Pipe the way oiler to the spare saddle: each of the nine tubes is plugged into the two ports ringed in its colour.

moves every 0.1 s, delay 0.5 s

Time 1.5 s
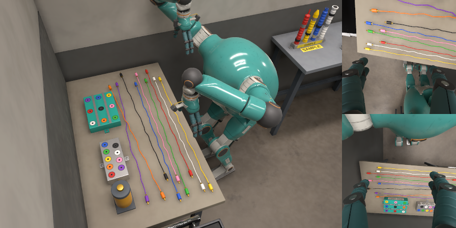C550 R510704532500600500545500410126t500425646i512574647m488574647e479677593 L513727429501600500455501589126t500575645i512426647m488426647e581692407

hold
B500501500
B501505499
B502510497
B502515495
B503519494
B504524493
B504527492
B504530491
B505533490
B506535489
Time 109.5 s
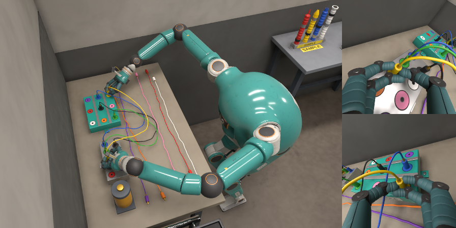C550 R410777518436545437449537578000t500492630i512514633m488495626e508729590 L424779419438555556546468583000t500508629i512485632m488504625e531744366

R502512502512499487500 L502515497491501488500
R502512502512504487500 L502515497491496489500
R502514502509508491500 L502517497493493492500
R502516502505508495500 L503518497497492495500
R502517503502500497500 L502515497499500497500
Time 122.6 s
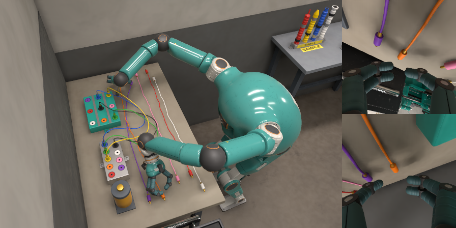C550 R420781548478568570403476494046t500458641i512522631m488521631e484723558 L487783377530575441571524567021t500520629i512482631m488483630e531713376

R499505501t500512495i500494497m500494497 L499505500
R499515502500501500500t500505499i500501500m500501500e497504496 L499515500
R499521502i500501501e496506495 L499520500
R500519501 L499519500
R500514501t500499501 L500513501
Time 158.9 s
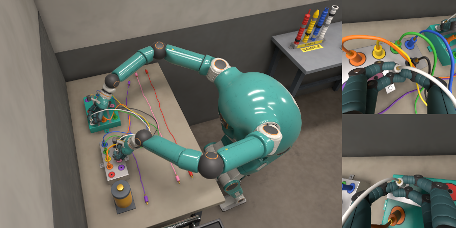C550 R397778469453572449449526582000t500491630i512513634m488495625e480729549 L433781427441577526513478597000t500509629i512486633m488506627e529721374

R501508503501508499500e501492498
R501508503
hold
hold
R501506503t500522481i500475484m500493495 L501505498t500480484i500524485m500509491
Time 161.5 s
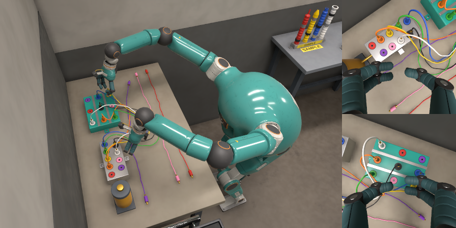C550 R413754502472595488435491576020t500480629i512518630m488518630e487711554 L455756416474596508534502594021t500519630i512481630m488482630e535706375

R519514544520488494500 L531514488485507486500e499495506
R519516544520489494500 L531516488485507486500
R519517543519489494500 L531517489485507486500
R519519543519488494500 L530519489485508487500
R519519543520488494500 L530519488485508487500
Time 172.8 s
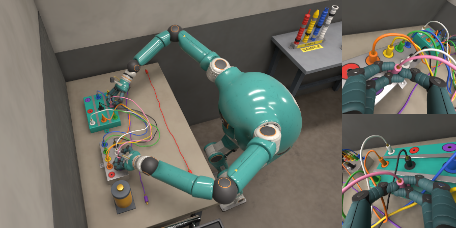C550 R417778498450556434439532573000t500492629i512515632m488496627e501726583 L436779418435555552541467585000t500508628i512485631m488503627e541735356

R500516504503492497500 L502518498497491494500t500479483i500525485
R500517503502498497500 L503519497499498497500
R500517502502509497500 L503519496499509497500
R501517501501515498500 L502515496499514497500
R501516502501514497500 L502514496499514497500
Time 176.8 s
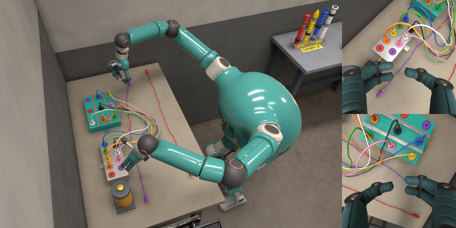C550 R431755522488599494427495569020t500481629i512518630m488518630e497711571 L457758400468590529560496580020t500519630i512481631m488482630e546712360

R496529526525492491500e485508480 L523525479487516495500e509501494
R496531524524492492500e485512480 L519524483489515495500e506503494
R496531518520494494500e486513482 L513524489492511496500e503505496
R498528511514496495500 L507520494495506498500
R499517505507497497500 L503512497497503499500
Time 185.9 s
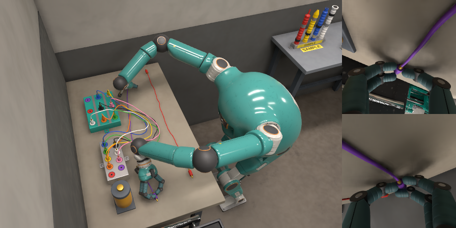C550 R434790553505568573408476530000t500490627i512514630m488499625e483722555 L478792376528575440572525565009t500514629i512488630m488488630e525722380

Rt500518486i500477486m500491494 Li500504499
Rt500519485i500476485m500490493 Lt500496498i500504498
Rt500520484i500475484m500489492 Lt500495497i500505497m500503499
Rt500520485i500474484 Lt500494497i500506497
Lm500504499
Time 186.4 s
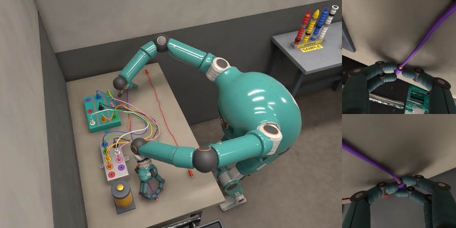C550 R434790552505568573408476530000t500491628i512514631m488499626e483722555 L479792376528575440572525565009t500514629i512488630m488489630e525722380

Lt500493497i500507497
Lt500493496i500508496
Lt500492496i500509496m500503499
Lt500492495i500510495m500503498
Lt500491495m500503498
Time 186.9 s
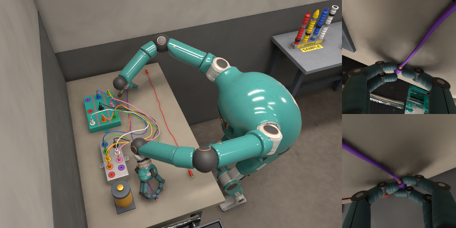C550 R434790552505568573408476530000t500491628i512514631m488497627e483722555 L479791376528575440572525565007t500513629i512488631m488491629e525722380

Li500512494m500503499
Lt500491495
Lt500491494m500502500
Lt500490494i500513493
Lt500490493i500514492
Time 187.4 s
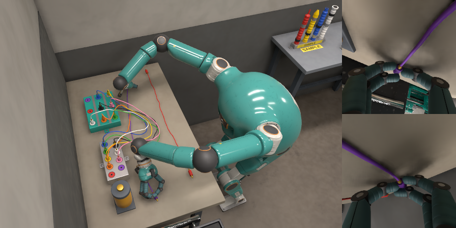C550 R434790552505568573408476529000t500492628i512514631m488497627e483722555 L479791376528575440572525565004t500512629i512487631m488495627e525722380

Ri500473482 Lt500489493
Li500515492m500501500
Lt500489492i500515491
Lt500488492i500516491
hold
Lt500488491i500517490
hold
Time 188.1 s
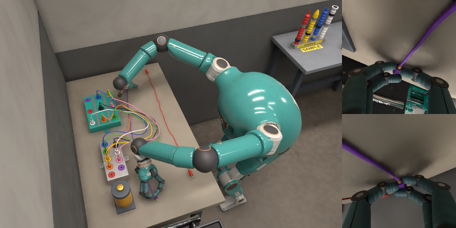C550 R434790552505568573408476529000t500492628i512514631m488497627e483722555 L479791376528575440572525565001t500511629i512487631m488498626e525722380

Lt500487490i500518489m500501499
R500495501 L500494500
R500485500 L499485501
R499473497494502503500t500518488i500474483m500491493 L498474503504498505500t500486490i500519488m500503498e508481497
R497464493486505507500t500515491i500477485m500494495e513481515 L498467506511495512500
R496460488479507509500t500513492i500478486m500495496e516481519 L496464510516493517500t500487491i500518489m500502499
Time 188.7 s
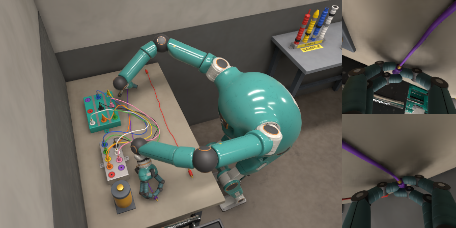C550 R434790552505568573408476530000t500492628i512514631m488497627e483722555 L479791376528575440572525565000t500511629i512487631m488499626e525722380

R495461482477507509500t500514491i500477485m500494495e515486518 L494467514517492518500t500491494i500515491m500499501
R490466478476507510500t500517488i500475483m500492493e511489512 L492470517517492518500
R485471476476508510500t500519487i500474482m500491492 L491472520517493518500
R480475475477508510500t500519486i500473481m500490491 L489474521518493519500t500489492i500517489m500501499
R474481475477507510500t500520485i500472480 L486476521518492519500t500486490i500519488m500503498
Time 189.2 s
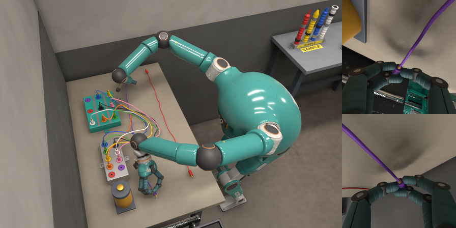C550 R433780551504576565410475535000t500491629i512514631m488497627e487717558 L478782378524581447568526569000t500510629i512487631m488500625e529715378

R470486476476507510500 L482478519517492518500t500484489i500520487m500504497
R468490478476507510500 L479481519517492518500t500487491i500518488m500502499
R467492478476507510500 L476484517518492519500t500491494i500516491m500499501
R467494478477507510500 L473487515518493519500t500490493i500517489m500500499
R466495479477507511500e495507499 L471490513517493519500t500491494i500516490m500499500
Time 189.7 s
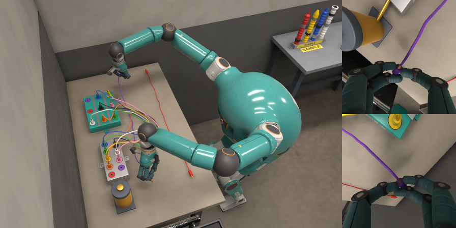C550 R426762538495596527421480557000t500492629i512514631m488497627e492711564 L473766388498597478548521585000t500511629i512487631m488500626e541707367

R465497479476507511500e496509500 L470492513517492519500t500488492i500518488m500501499
R465497479476507511500e495512500 L469494513517492519500t500486490i500520487m500503498
R465497479476507510500 L469496511517493519500t500484488i500521485m500505497
R466501479476507510500 L472505510518493519500t500482486i500523483m500506496
R468508480476508511500 L478519507518492519500t500481484i500525482m500507495
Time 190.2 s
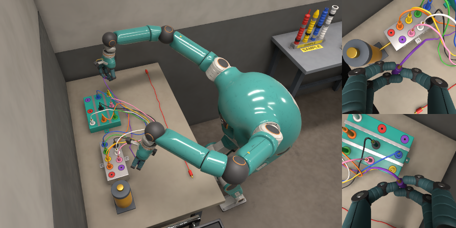C550 R409756525478596485432496573000t500492629i512514631m488497627e490715562 L460756398465593507530504595000t500510629i512487631m488500625e547709361

R476520486479507510500t500521482i500474485m500489491 L487531505514494516500t500481485e505519489
R487533493483505508500 L496539503509497510500e503520491
R496538498489503505500 L500538502505498505500t500483487i500524484m500505497e499521494
R500534500495502502500 L501533500502499502500t500486490i500521486m500503499e498518496
R501522500 L500522500t500487491i500520487m500502499e499510498
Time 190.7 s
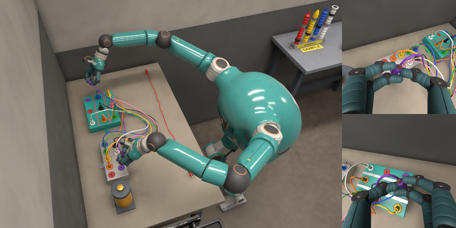C550 R389755512457575450441518578000t500492629i512514632m488497627e486722561 L443754405433570526518482597000t500509629i512487631m488501625e548716356

R501509500
L500501500t500487491
hold
hold
hold
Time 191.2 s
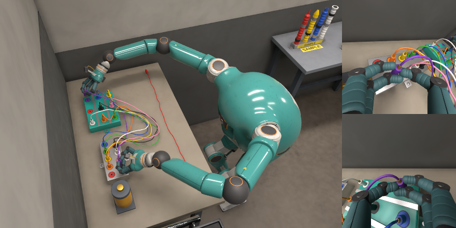C550 R382770508444555437445532577000t500492629i512514632m488497627e486735567 L439772407421553530516470594000t500509629i512487631m488501625e549726352

L500500500
hold
hold
hold
hold
hold
hold
hold
Li500521485
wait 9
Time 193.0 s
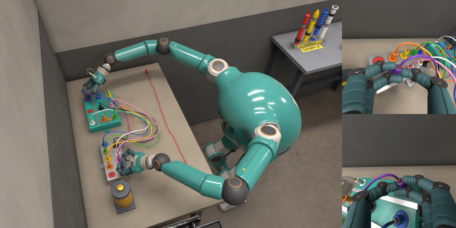C550 R382772508444555437445532577000t500492629i512514632m488497627e486736567 L439774407421553530516470594000t500510629i512487631m488501625e548727352

hold
hold
hold
Lt500488492
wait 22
Lt500488493i500521484
hold
hold
hold
hold
hold
hold
hold
hold
hold
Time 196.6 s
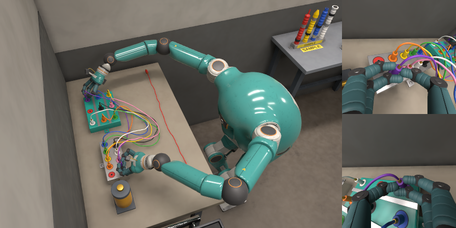C550 R382772508444555437445532577000t500492629i512514632m488496627e486736567 L439774407421553530516470594000t500510629i512487631m488501625e548727352

hold
hold
hold
hold
hold
hold
hold
hold
hold
hold
hold
Li500522483
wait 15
Lt500489494i500522482
hold
hold
hold
hold
hold
hold
hold
hold
hold
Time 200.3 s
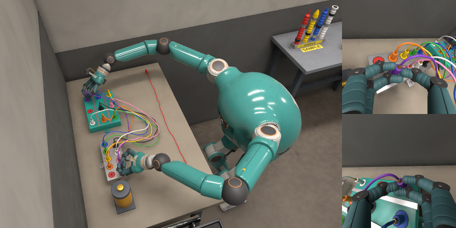C550 R382772508444555437445532577000t500492629i512514632m488496627e486736567 L439774407421553530516470594000t500510629i512487631m488501625e548727352

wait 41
Lt500489495i500522481
hold
hold
hold
hold
hold
hold
hold
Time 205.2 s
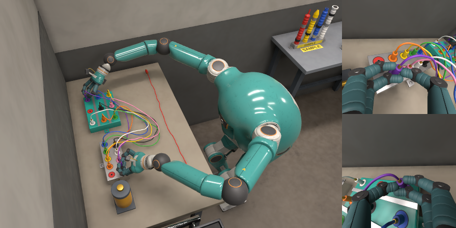C550 R382772508444555437445532577000t500492629i512514632m488496627e486736567 L439774407421553530516470594000t500510629i512487631m488501625e548727352

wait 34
R501502500499500501500 L499503500504500505500
R501504501 L499506500506500509500
R501505501 L500507499505500507500t500488494i500523480
R500504500 L500503500t500489495
R500504500 L500503500
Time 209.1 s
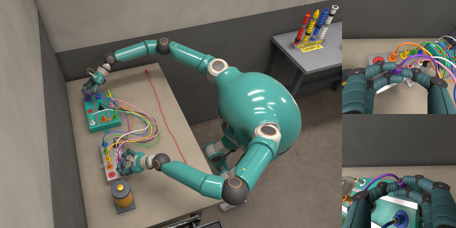C550 R382772508444555437445532577000t500492629i512514632m488496627e486736567 L439774407421553530516470594000t500510629i512487631m488501625e548727352

R500505500 L500505500
R500507499 L500508500
R500508500 L500509500
R500507500 Lt500488494m500502498
Lt500485492i500524478m500504497
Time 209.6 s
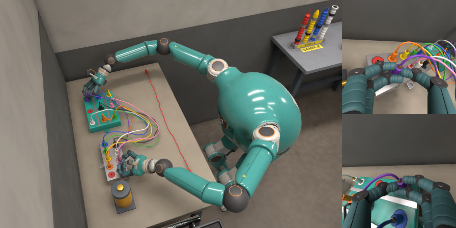C550 R382774508444554437445532577000t500492629i512514632m488496627e487737568 L439776407417544533519466592000t500510629i512487631m488501625e550735349

R500506500 Lt500483490i500525476m500506495
Lt500482489i500526475
Lt500483490i500526476
hold
hold
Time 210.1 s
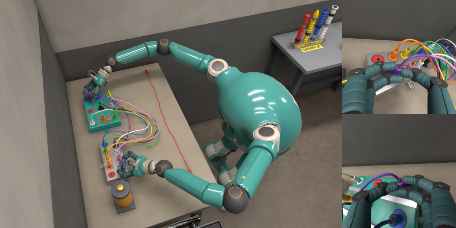C550 R383775508444553437444532577000t500492629i512514632m488496627e487738568 L439778407416543533519466592000t500510629i512487631m488501625e550737349

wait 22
R499509500500497499500 L499508499500497496500
R499513500500495498500 L498511500500496493500
R499515500500502498500 L498514500500503493500
R499514499500510499500 L499514499500510496500
R500513499500509499500 L499513498500508499500e497481506
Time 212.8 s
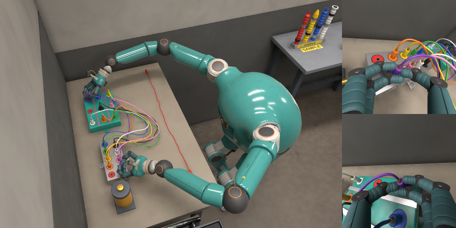C550 R383775508443553437444532577000t500492629i512514632m488496627e487738568 L439778407416543534519466592000t500510629i512487631m488503624e550737349

Re501505502 L499512498e498494503
L499512498500500498500
hold
hold
hold
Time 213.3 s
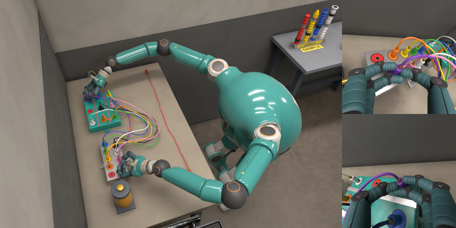C550 R382777508441552438447533578000t500492629i512514632m488496627e487738568 L439779408420548537521465591000t500510629i512488630m488503624e548731351

hold
hold
hold
hold
hold
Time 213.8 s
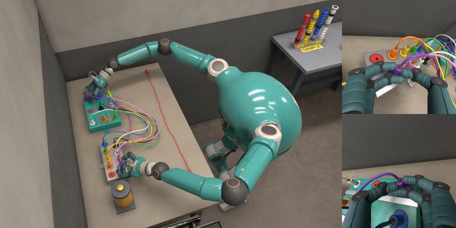C550 R382777508439552440450534580000t500492629i512514632m488496627e487739569 L439779407421547539524465590000t500510629i512488630m488503623e548729352

hold
hold
hold
hold
hold
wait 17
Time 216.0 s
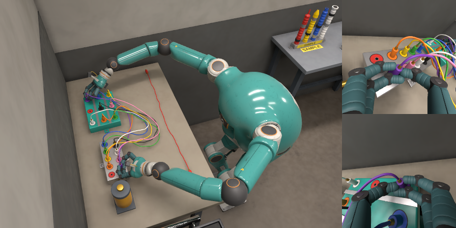C550 R382777508440553440450533580000t500492629i512514632m488496627e487738569 L439779407421547539524465590000t500510629i512488630m488503623e548729352

hold
R500511499502501498500 L500513499498502495500e495492506
R500511499504503496500 L499512498496503493500e493483510
R500512500504504495500 L499512496496503492500t500484492i500526476m500504497e493490508
R500511501505501494500 L501513497495501491500e494492507
R501511502507497493500 L502513498494497489500e491486512
R500512502507500493500 L502513497493497488500e492486512
R500513501504508495500 L502513496492501487500
R500514501 L502514496493505489500
R501515503501496498500 L502515497496508493500
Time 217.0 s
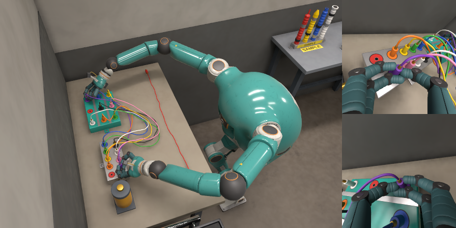C550 R382778508439558445454531583000t500492629i512514632m488496627e487736568 L439779407426555540525467591000t500510629i512488630m488503623e546724355

R501515504501487498500 L502516497499504496500
R500516504502484498500 L503517497500494497500t500479483i500522487
R501514503503490496500 L503518498499486497500
R501511502506502494500 L503518498499483497500
R501507502509505493500 L503516497499490495500
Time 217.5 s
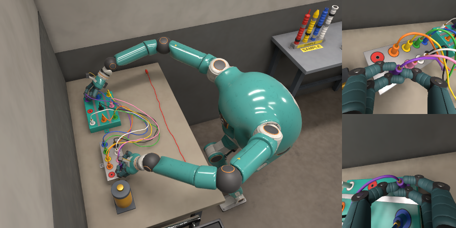C550 R382778508441564451459529587000t500492629i512514632m488496627e486733565 L439780407437569535523474594000t500510629i512488630m488503624e542720359

R500500502510499493500 L503513495497502493500e497502502
R500499502508497494500 L503507496496505491500e497504501
R501503502503502497500 L503498497496499491500
R501506502501507499500 L503497497497496493500
R501507502501510499500e503492504 L502502497499500497500
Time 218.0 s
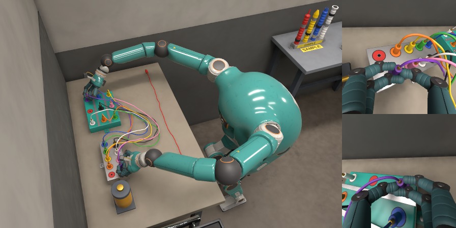C550 R383778508450568447450527582000t500492629i512514632m488496627e483736561 L439780407432569525509474596000t500509628i512487631m488503623e541713363

R501507502501508499500 L501505497500506499500
L501506496499510499500
R501507502501502498500 L501507496499509499500
hold
hold
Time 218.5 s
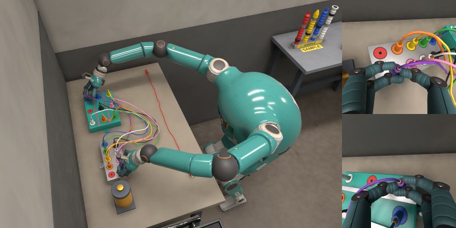C550 R383778508452575454454523586000t500492629i512515633m488496627e482733558 L439780407441578522507478597000t500509629i512486632m488503624e539712366

hold
R501505502t500519484i500476485m500492492 L501505497t500489492i500513493m500503498
R500502501t500508493i500486492m500504498 L500503498t500500501i500501500m500501500
R499499501t500494500i500499496m500517502 L500500499t500502500i500499500m500499500
R499495501t500488502i500503498m500518503 L499497499t500502500i500497500m500497500
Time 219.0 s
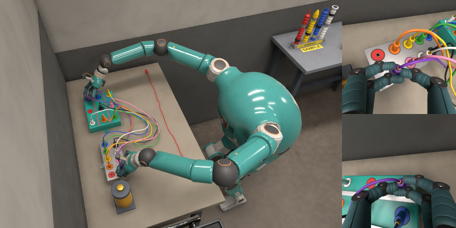C550 R383778508450575457460523588000t500492629i512515633m488496627e483731558 L439780407444577529519478596000t500509629i512486632m488503624e539717363

R499492501t500488502i500504498m500517503 L499494499t500503499i500497500m500496500
R499488502t500491501i500504500m500511503 L500490498t500507500i500493499m500487502
R503478504t500494500i500502500m500508502 L506484496499501499500t500509500i500495499m500485504
R508467507501499500500m500503501 L514478495497502497500t500505501i500499499m500487505
R514459512506496498500 L524474495492504492500t500502500i500502499m500492504
R520458517512493496500t500500499i500499501m500499500 L531475496487507488500m500495502e508475507
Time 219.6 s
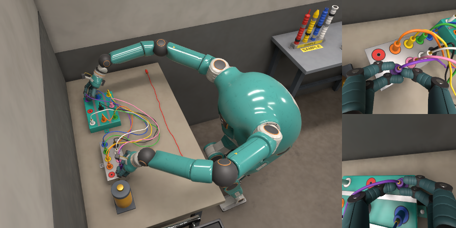C550 R383777509451576458460523589011t500484629i512516630m488510629e482730557 L439780407445578529518478596003t500512629i512484632m488501624e539716363

R528471525517490495500t500502500 L535482500485509486500m500497501
R535487533521487493500t500504500i500499500e513480512 L538490503484509485500
R538499536523486492500 L540495504483508485500
R539503535523486493500 L541496504483508485500t500499500
R539507535523486493500 L541497504484509485500e499494506
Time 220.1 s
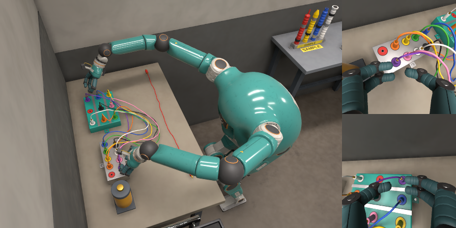C550 R387761513453579460457518588025t500477630i512519630m488519631e485725559 L447769404452584524521484596020t500520629i512481631m488485630e543711362

R539508535523486492500 L541497505484509485500e495502503
R539509534523486492500 L541500503484508485500e493505503
R539510533523486492500 L540501503484508485500e494500507
R539512534524486492500 L540504502484509485500e494495511
R538513534523486493500 L541505502484509485500
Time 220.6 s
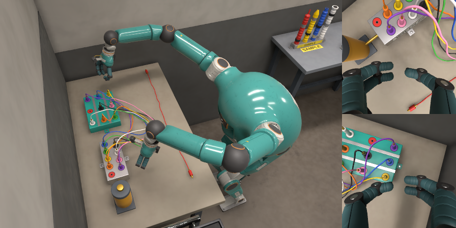C550 R407757531470594486437491577020t500481629i512518631m488518631e492716567 L469764405479598502535506593020t500519629i512481631m488482630e546700368

R538515534523486493500 L541509500484508485500
R538517533523486492500 L540512499484508485500
R538518533523486492500 L538516497484508485500
R538518533523487493500 L536520497484508485500e487501516
R537519531522487493500 L531525497485508485500e483502522
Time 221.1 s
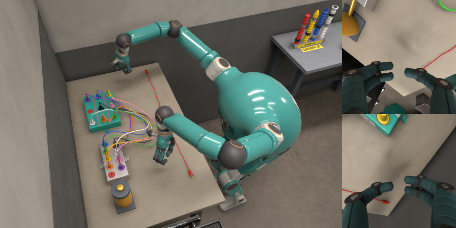C550 R428763551481596523418472549020t500481629i512518631m488518631e500715578 L492764406503596474554520582020t500519629i512481631m488482630e544699370

R534521528520488493500 L524528498486507487500e480506524
R524523521516491494500 L515528499490505490500e480511520
R514523512511494496500 L507524499494503493500
R506515505505497498500 L502514500497502497500
R502506501 L500505500
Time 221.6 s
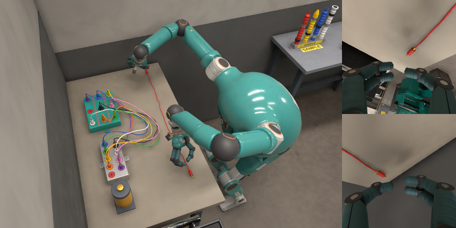C550 R449772570482580557406470513020t500481629i512518631m488518631e511721590 L513772404521581445572525565020t500519629i512481631m488482630e539698377

hold
hold
R500510500 L499509501
R501519500 L499518501500501500500
R501521500 L499519501
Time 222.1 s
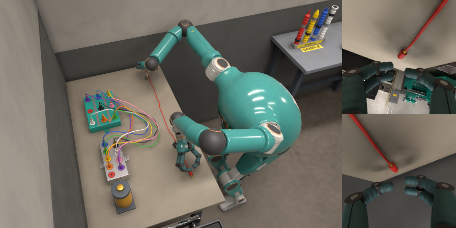C550 R458781578479568570403476495020t500481629i512518631m488518631e516725594 L519783403527568432580524556020t500519629i512481631m488482630e531703386

R501517499 L499515501
R500511499 L500511500
R500507500 L500507500
hold
L500503500t500501501
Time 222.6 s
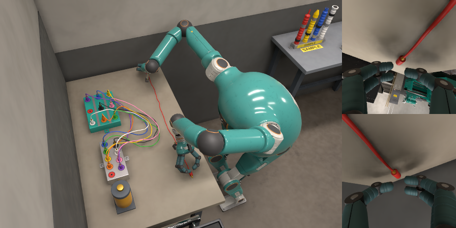C550 R458787578480568570403476495020t500481629i512518631m488518631e515725594 L518788404526568432580524555020t500519629i512481631m488482630e529705387

hold
hold
R499501501t500503501i500495500m500495500 L499502499t500496501i500505500m500504501
R499500501 L499501499
R499500501t500504500i500495500m500495500 Lt500496500i500505500m500505500
Rt500504500i500495500m500495500 L500502500t500496500i500505500m500506500
